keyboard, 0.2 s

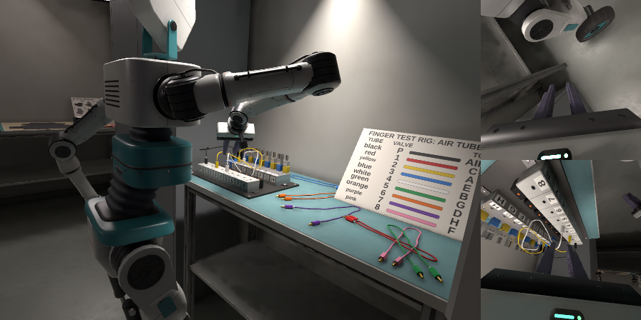R -31 209 1107, -14 64 76, -98 0 -18, 28. L -468 694 1182, 51 85 13, -84 52 -16, 30. Base. Camera 1207, 1 21 98, 100 -5 0

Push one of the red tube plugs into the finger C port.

R> d7 r30 s3 i1 e5 j3 z19
